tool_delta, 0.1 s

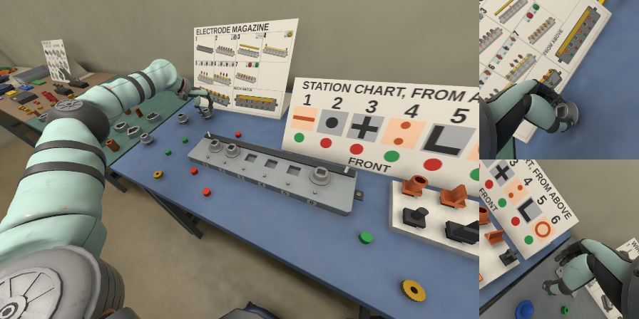R 479 251 108, 0 100 0, 29 0 96, 42, tips 13 12 104, 18 66 105, 3 66 106. L -193 354 613, 0 100 0, -70 0 -72, 26, tips 13 -17 105, 18 -56 106, 3 -56 106. Base. Head 30 32. Camera 387, -12 73 67, 99 16 0

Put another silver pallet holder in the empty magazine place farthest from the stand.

R500500500t500500500i500500500m500500500 L500500500500500500483t502477493i499512496m500506497
